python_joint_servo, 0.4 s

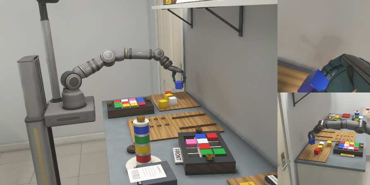R joints -22 62 -39 43 6 46 41, 720 6 1034, 10 -7 -99, 83 -54 13, 36, tips 13 12 105, 17 60 105, 3 61 106. Torso joints 594. Base. Camera 216 -1678 1493, 14 95 -28, 98 -16 -7
arm.servo_j([-0.379, 1.075, -0.689, 0.756, 0.113, 0.806, 0.723])
arm.gripper.move(0.036)
arm.move_thumb(0.013, 0.012, 0.105)
arm.move_index(0.017, 0.060, 0.105)
arm.move_middle(0.003, 0.061, 0.106)
torso.move(0.594)
base.move(0.000, 0.000, 0.000)

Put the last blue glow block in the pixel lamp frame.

arm.servo_j([-0.378, 1.072, -0.688, 0.749, 0.112, 0.815, 0.721])
arm.gripper.move(0.021)
arm.move_thumb(0.014, 0.026, 0.102)
arm.move_index(0.017, 0.051, 0.103)
arm.move_middle(0.003, 0.056, 0.104)
